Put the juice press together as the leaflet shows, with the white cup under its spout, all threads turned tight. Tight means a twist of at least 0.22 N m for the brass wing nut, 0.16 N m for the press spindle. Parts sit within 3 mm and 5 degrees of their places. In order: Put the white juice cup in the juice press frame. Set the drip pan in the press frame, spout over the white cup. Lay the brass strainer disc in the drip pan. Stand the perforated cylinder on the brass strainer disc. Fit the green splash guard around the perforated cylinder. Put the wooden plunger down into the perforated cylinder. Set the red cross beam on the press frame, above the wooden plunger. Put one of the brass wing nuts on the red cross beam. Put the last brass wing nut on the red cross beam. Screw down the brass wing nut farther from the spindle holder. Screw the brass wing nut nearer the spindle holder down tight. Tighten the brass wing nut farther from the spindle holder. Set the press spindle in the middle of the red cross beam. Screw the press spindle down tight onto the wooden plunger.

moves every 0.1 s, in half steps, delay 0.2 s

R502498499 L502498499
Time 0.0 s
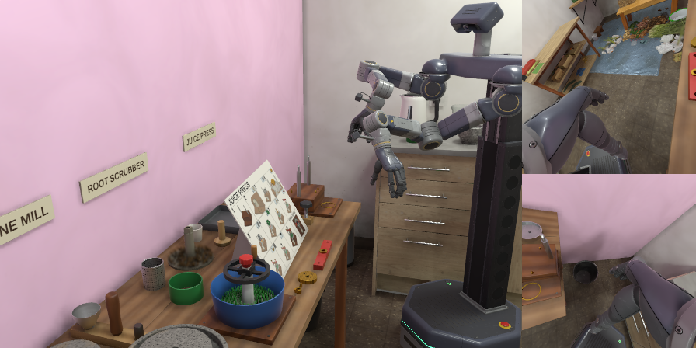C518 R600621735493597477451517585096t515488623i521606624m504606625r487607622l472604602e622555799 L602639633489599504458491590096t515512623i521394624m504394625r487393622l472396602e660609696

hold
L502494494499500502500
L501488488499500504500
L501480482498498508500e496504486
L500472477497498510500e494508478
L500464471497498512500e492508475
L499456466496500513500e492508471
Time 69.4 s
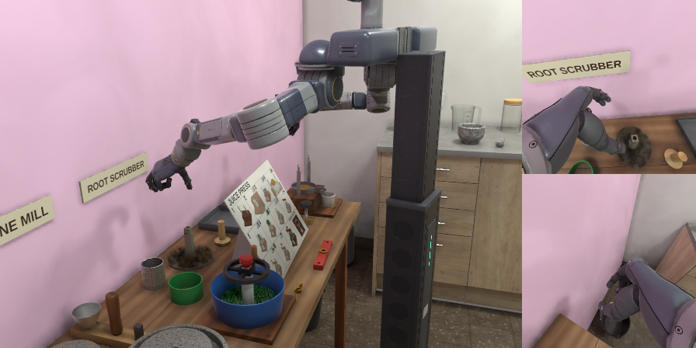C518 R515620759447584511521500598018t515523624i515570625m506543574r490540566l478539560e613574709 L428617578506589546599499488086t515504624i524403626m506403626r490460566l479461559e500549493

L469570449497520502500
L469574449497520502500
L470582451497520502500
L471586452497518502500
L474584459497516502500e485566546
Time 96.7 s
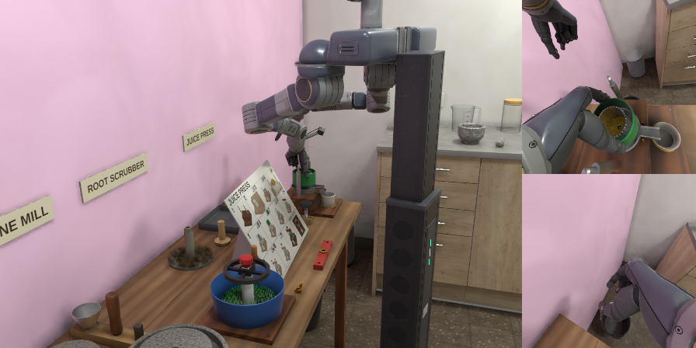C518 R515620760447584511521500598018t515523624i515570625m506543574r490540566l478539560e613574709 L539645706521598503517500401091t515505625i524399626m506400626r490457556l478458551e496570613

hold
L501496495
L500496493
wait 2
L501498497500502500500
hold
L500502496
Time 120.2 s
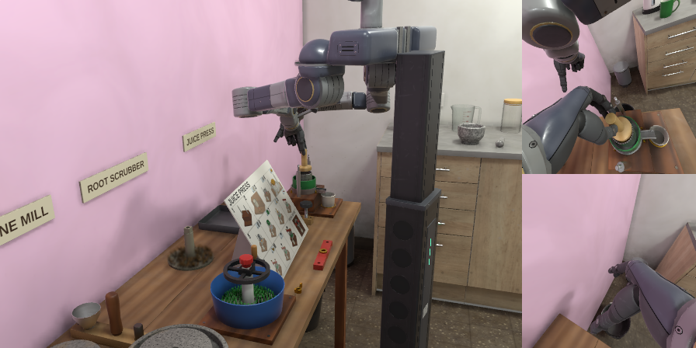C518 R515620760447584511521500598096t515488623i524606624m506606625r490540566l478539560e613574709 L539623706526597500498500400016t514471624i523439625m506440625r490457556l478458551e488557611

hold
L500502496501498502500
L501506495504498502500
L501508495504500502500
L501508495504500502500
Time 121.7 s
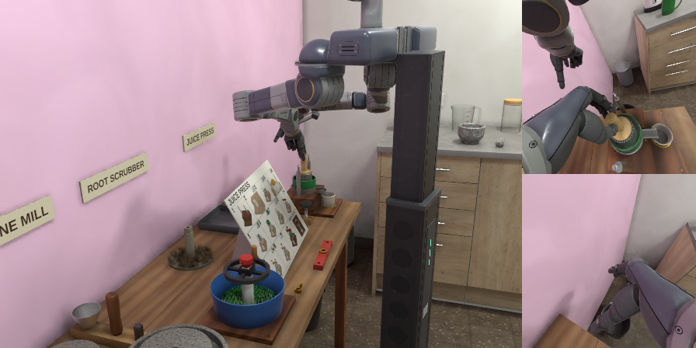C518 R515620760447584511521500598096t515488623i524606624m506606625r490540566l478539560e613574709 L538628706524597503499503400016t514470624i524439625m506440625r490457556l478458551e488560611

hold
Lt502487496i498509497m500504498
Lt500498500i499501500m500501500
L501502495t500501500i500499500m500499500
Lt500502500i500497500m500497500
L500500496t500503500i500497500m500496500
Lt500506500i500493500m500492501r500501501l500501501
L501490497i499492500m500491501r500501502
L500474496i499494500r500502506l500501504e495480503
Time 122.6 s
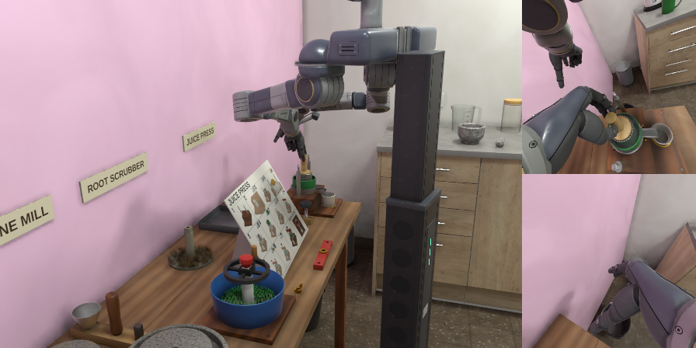C518 R515620760447584511521500598096t515488623i524606624m506606625r490540566l478539560e613574709 L538629706524597502499502400022t514474624i525436626m506437625r490457556l478458551e488560611

L500464496r500501504l500501503
L498466497m501499500r500501503l501501506
L498474497t501500500r500502503
Lr500502503l501501504
Lr500501503l500500502
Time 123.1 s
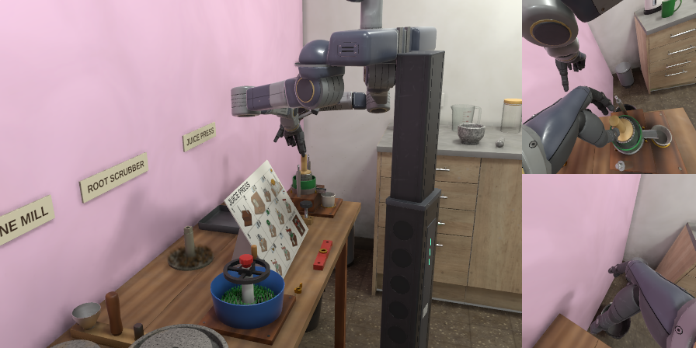C518 R515620760447584511521500598096t515488623i524606624m506606625r490540566l478539560e613574709 L538622706524597502499503400034t514478624i524429626m506429625r490459561l479460556e487556611

hold
Ll500500501
Lr500499501
Lt500497500i500503500m500503500r500499502
Lt500495500i500506500m500505500
Lt500495500m500505500
Lt500495500i500506500m500506500
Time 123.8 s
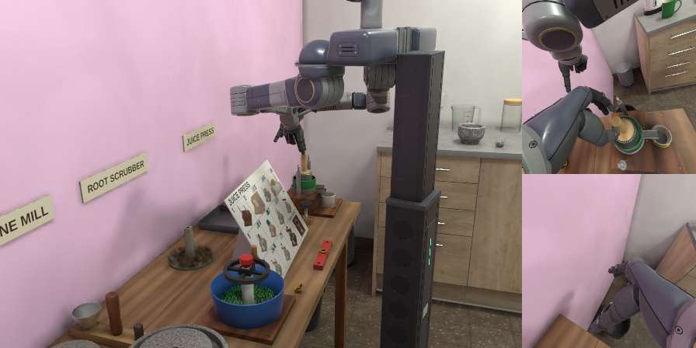C518 R515620760447584511521500598096t515488623i524606624m506606625r490540566l478539560e613574709 L538621706524597502499503400030t515476624i524431626m507431626r490460566l479461560e487556611

Lt500496500i500506500m500506500
Lt500496500i500506500m500506500
Lt500496500i500506500m500506500
Lt500496500i500506500m500506500
Lt500495500i500506500m500506500
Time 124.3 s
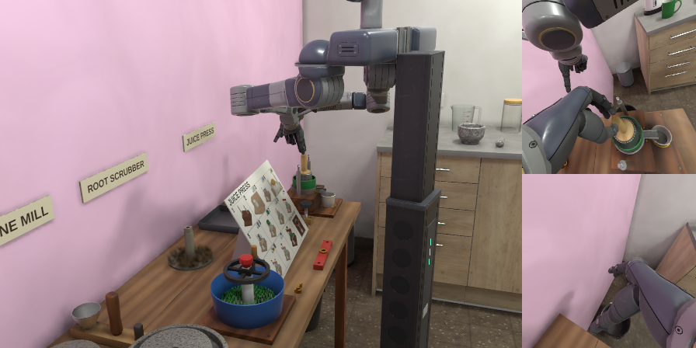C518 R515620760447584511521500598096t515488623i524606624m506606625r490540566l478539560e613574709 L538621706524597502499503400014t515469624i524440626m507440626r490460566l479461560e487556611

Lt500495500i500506500m500506500
Lt500495500i500506500m500506500
Lt499495500
Lt499495500
L502498496500500507500t500495500
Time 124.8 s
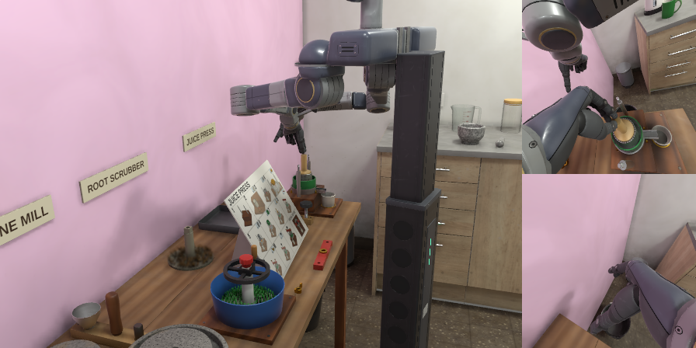C518 R515620760447584511521500598096t515488623i524606624m506606625r490540566l478539560e613574709 L538621706524597502499503400000t515462625i524449626m507449626r490460566l479461560e487556611

L506500494499500514500t501495499i499502499m499502499r500500499
L510502494499500522500t501492497i499504498m499504497r500500498l500500498
L510504494499500526500t500495498i499503499m500503498r500500497l501500497
L509504495498500524500t500497499i500502499m500502499r500500497
L507504496498500520500r500500497l500499498
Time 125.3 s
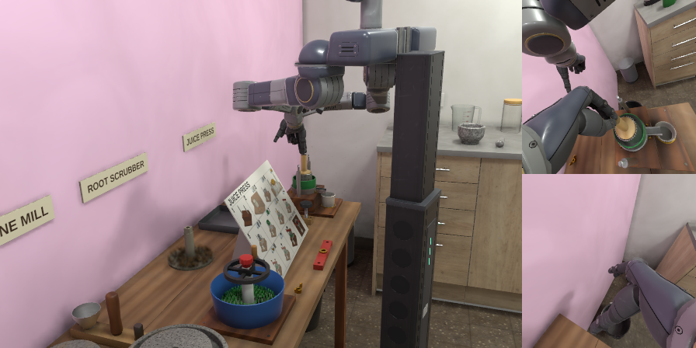C518 R515620760447584511521500598096t515488623i524606624m506606625r490540566l478539560e614574709 L539622705510600501499501400000t515458624i524450625m506450625r490460564l479461558e490552615

L504508495500500512500l500499498
L500510496r499499498
L500516496
L500520496t501493497i499505498m500505498
L500522496498500501500e506504503
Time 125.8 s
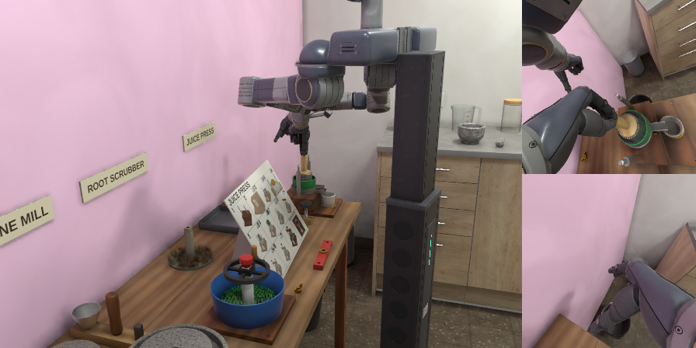C518 R515620760447584511521500598096t515488623i524606624m506606625r490540566l478539560e613574709 L539624705500600501499501400000t515459624i524451625m506450625r490459561l479460555e493551617

L500524496r500500501
L500524496i498504499m499504499l500500501
L499524494
L499524494
L500524496t501492498
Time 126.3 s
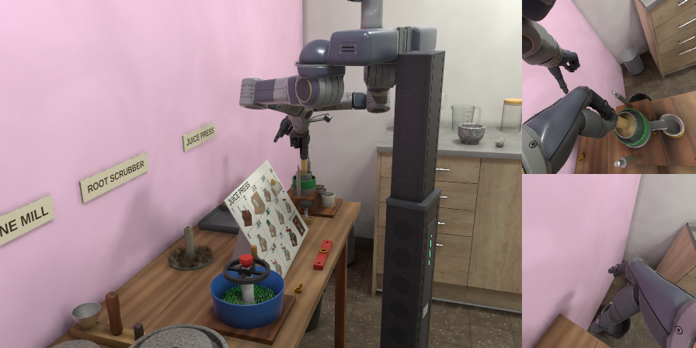C518 R515620760447584511521500598096t515488623i524606624m506606625r490540566l478539560e613574709 L539629705500600500499500400000t515460624i523453625m506452625r490459562l478460556e494552618

L500524496
L500524496
L500524496
L500524496
L500524496
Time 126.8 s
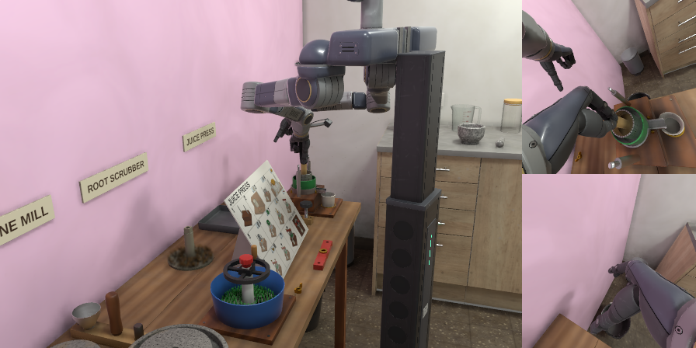C518 R515620760447584511521500598096t515488623i524606624m506606625r490540566l478539560e613574709 L539633705500600500499500400000t515460625i523453625m506453625r490459562l478460556e495555618

L500524496
L500522496
L500522496
L499522494
hold
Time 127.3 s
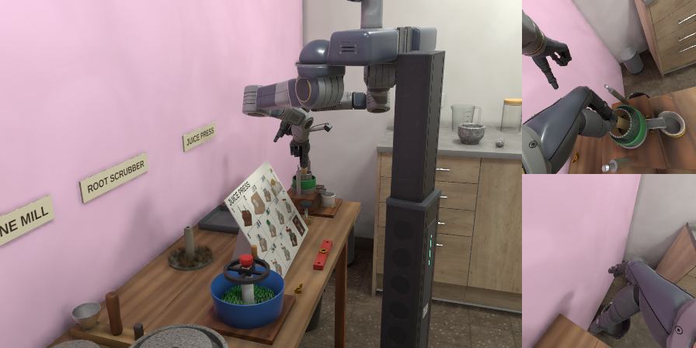C518 R515620760447584511521500598096t515488623i524606624m506606625r490540566l478539560e613574709 L539637705500600501498501400000t514461625i523454624m506454624r490459562l478460556e496558618

Lt501490497i499503499m500503499l501500499
Lt502488496i499504498r500499499
L500520491t502487495m500504498
L500502491t502486495i499504498r500499498l500500499e497492499
L500480491t502485495i498505498l500500499e493482500
L500462496t501487496i498502499m499502498l500500499e489476497
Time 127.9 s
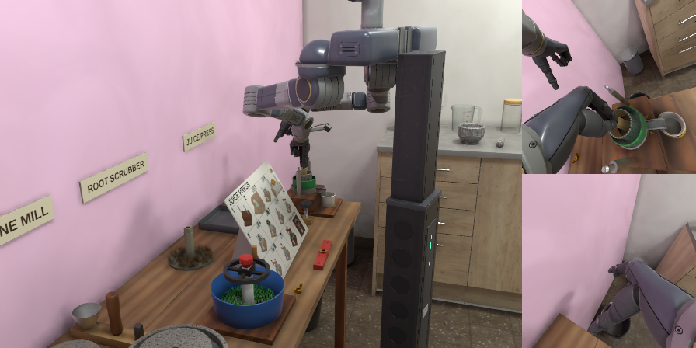C518 R515620760447584511521500598096t515488623i524606624m506606625r490540566l478539560e613574709 L539637705500600501499501400000t515461625i524454624m506454624r490459561l479460555e496557618

L500456496r500500499e489474497
L503470494t501489496
Lt502487495i498506498m500505497
L501496497t502485494i498507497m500506496r500500499l500500499
Lt502484493i498508496r500499499l500499499
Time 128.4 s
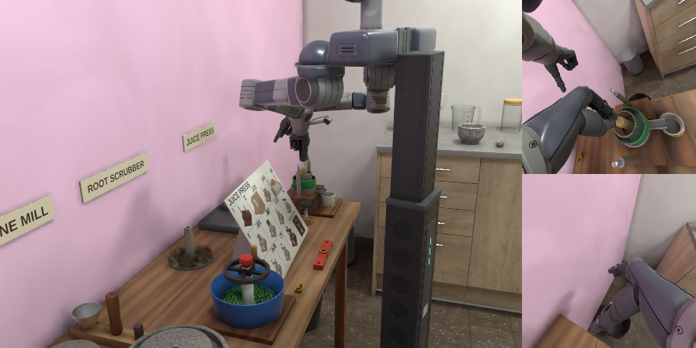C518 R515620760447584511521500598096t515488623i524606624m506606625r490540566l478539560e614575709 L539629705500600500499500400000t515458624i523451625m505451625r490459560l478460554e494552618

Lt502487495i499506497m499505497r500499498l500499498
Lt501494497i500503499m499502499r500499497l500499498
Ri499500500 Lt500499499i500501500m500499500
Ri497500500m499487500 Li499500500r499500500l501500500
Ri495500500m499460490 Lr500501502l501501502
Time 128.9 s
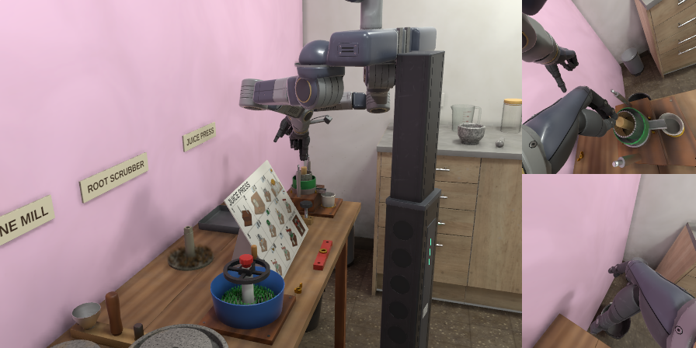C518 R515620760447584511521500598096t515488623i524606624m506606625r490540566l478539560e613575709 L539629705500600500499500400000t515457623i524450625m505451624r490458557l478459552e494552618

Ri493500499m499443467 Lm500501500r500501503
Ri494500499m501453452 Li500501499l500501502
Rm501477460 Li500502499
Ri498501500m501494480 Lr500500501
Rm500499494
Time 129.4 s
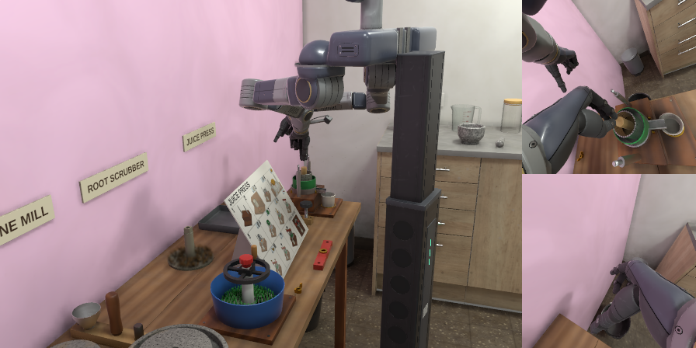C518 R515620760447584511521500598072t515488623i516605624m505545587r490540566l478539560e613575709 L539629705500600500499500400000t515458623i524450625m506450625r490459559l478460554e494552618

Rm500500498
hold
Rt500506502i500488502 L500492496t500499500i499500500m500499500l501500501
Rt500512502 L495472491502498499500t500508501i502491501m500490501r500500502l501500502
R495502491500498500500t500511501i500486501 L485456481501494497500t500521501i501478501m500479501r500501505l500500503
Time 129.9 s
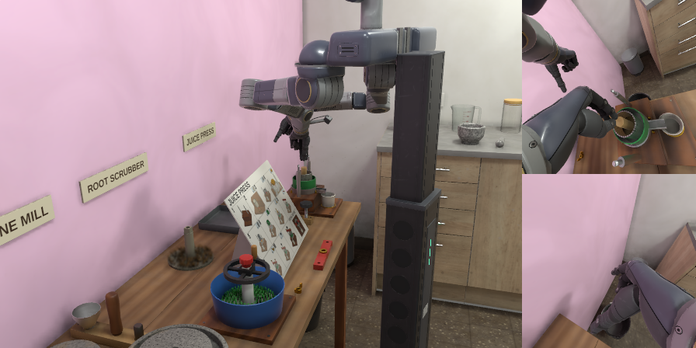C518 R515620760447584511521500598070t515489623i515603624m506544574r490540566l478539560e613575709 L539629705500600500499500400000t515458624i524450625m506450625r490459560l478460554e494552618

R481510479500492500500t500511500i500488500 L463454459500488496500t500525501i501478501m500478500l500500503
R464522465501486497500t500509499i500489500 L445456439500480493500i500480500m500481500r500501503e441472449
R448532454501478497500t500510500i500489500 L434456429502476492500i499490499r500500502l500500502e437468437
R437538446501472497500t500511500i500488500 L432456429501474490500i499495499e439474429
R436542444501468497500t500511500i500488500 L432458426501472490500e441480421
